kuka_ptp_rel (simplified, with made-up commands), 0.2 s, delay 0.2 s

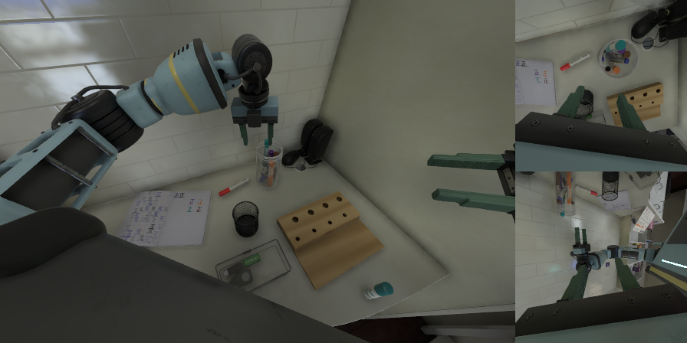R joints 121 76 -91 117 -20 48 -87, 433 -185 372, 6 97 -25, -97 -1 -25, 50. L joints 112 30 -72 88 -96 101 -109, 563 155 260, 6 -5 -100, 25 -97 6, 60. Torso joints 416. Base. Head 19 48. Camera 184 26 571, 63 22 -74, 32 -95 0

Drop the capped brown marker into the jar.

R: PTP_REL {A1 0.03, A2 0.06, A3 0.01, A4 0.09, A5 -0.01, A6 -0.02, A7 0.03}
L: PTP_REL {A1 -0.06, A2 0.69, A3 0.20, A4 1.43, A5 0.33, A6 0.18, A7 0.76}
